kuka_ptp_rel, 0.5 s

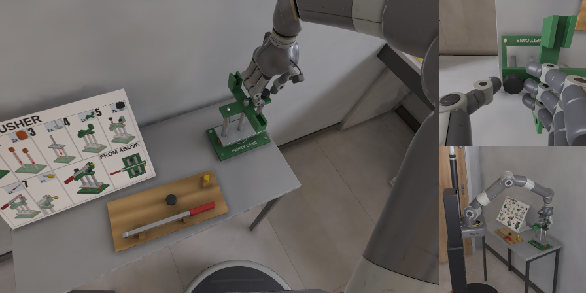R joints 24 41 33 85 -44 72 -116, 679 -24 225, 0 0 -100, -34 94 0, 35, tips 0 -31 176, 30 28 178, 0 28 178, -30 28 178. Torso joints 787. Base. Camera 169 170 804, 49 -8 -87, -4 -100 7

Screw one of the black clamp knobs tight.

PTP_REL {A1 0.91, A2 0.12, A3 0.93, A4 0.44, A5 -0.67, A6 -0.69, A7 -5.72}
GRIP(31.9)
SET_thumb({thumb_x 0.0, thumb_y 0.8, thumb_z 0.8})
SET_index({index_x 0.0, index_y -4.3, index_z -0.9})
SET_middle({middle_x 0.0, middle_y 1.4, middle_z 0.4})
SET_ring({ring_x 0.0, ring_y -4.2, ring_z -1.0})
